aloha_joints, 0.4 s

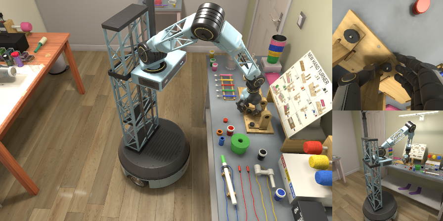R joints 26 49 41 115 -47 28 -114, 657 112 52, 5 16 -98, -94 34 1, 41, tips 0 -33 176, 30 31 178, 0 31 178, -30 31 178. Torso joints 531. Base. Camera 743 -1064 1132, -35 62 -70, 88 47 -3
[0.448, 0.849, 0.711, 2.013, -0.820, 0.488, -1.993, 0.27, 0.000, -0.033, 0.176, 0.030, 0.031, 0.178, 0.000, 0.031, 0.178, -0.030, 0.031, 0.178, 0.531, 0.000, 0.000, 0.000]

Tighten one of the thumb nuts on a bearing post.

[0.449, 0.851, 0.707, 2.014, -0.823, 0.484, -1.993, 0.17, 0.000, -0.025, 0.176, 0.030, 0.024, 0.178, 0.000, 0.023, 0.178, -0.030, 0.024, 0.178, 0.531, 0.000, 0.000, 0.000]
